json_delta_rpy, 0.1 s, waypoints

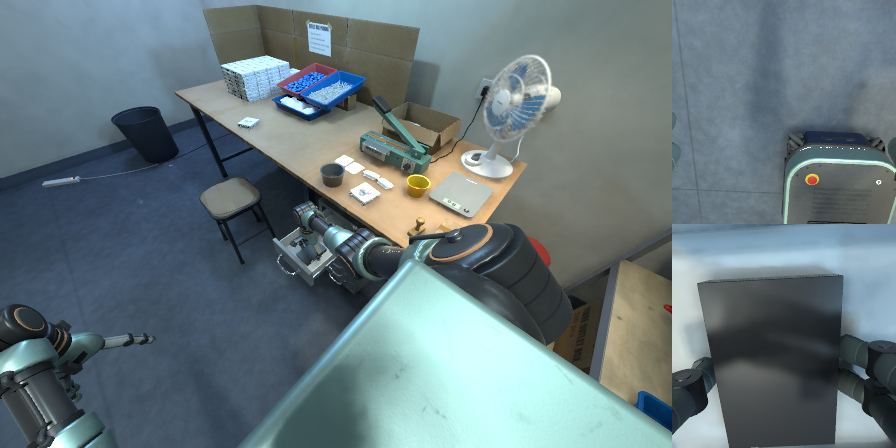R 567 -370 16, 1 0 -100, 100 -1 1, 71, tips 0 -48 145, 12 39 146, -12 39 146. L 545 237 208, 0 0 -100, 0 -100 0, 126, tips 0 75 145, 12 -74 147, -12 -74 147. Camera 109 -56 815, 46 -47 -75, -71 -70 0

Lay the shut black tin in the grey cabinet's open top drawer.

{"right": {"position": {"x": -0.6, "y": 0.5, "z": -0.8}, "rotation": {"roll": 0.1, "pitch": 0.0, "yaw": 0.9}, "grip": 0.66, "thumb": {"thumb_x": 0.0, "thumb_y": -7.0, "thumb_z": 0.0}, "index": {"index_x": 0.0, "index_y": 11.0, "index_z": 0.0}, "middle": {"middle_x": 0.0, "middle_y": 10.0, "middle_z": 0.0}}, "left": {"position": {"x": -0.3, "y": 0.5, "z": 0.8}, "rotation": {"roll": 0.0, "pitch": -0.1, "yaw": 0.0}}}
